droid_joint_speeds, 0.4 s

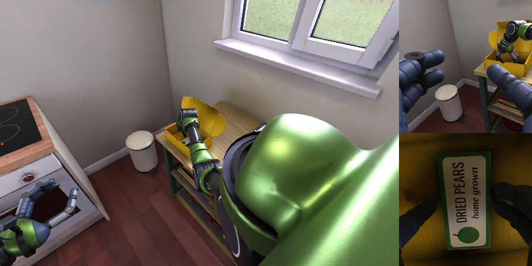R joints 38 39 59 10 -60 146, 618 -650 30, -7 -20 -98, -98 17 4, 61, tips 0 -39 145, 12 38 146, -12 38 147. L joints -5 15 116 87 -100 27, 542 -47 336, 47 -88 2, -85 -46 -26, 45, tips 0 32 146, 12 -30 147, -12 -30 147. Torso joints 529. Base. Head -52 42. Camera 86 -68 782, 46 -58 -67, -79 -62 0

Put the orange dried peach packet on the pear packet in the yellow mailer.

[0.00, 0.02, 0.16, -0.02, -0.17, 0.03, 0.44, 0.000, -0.012, 0.000, 0.000, 0.013, 0.000, 0.000, 0.012, -0.003, 0.00, 0.00, 0.00, 0.00, 0.00, 0.00, 0.64, 0.000, 0.000, 0.000, 0.000, 0.000, 0.000, 0.000, 0.000, 0.000, 0.000, 0.000, 0.000, 0.000, 0.00, 0.00]
